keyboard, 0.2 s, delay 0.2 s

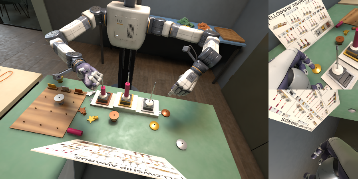R -118 298 343, 30 -68 -67, 65 66 -37, 23, tips 16 20 124, 15 73 126, 6 44 74, -10 40 66, -22 40 59. L 245 440 471, -28 94 20, 53 -2 85, 23, tips 15 -21 124, 15 -74 125, 6 -44 74, -10 -40 66, -21 -39 59. Base. Camera 1417, 8 69 72, 99 -12 0

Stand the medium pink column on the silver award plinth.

R> a39 f39 s21 i14 e11 l24
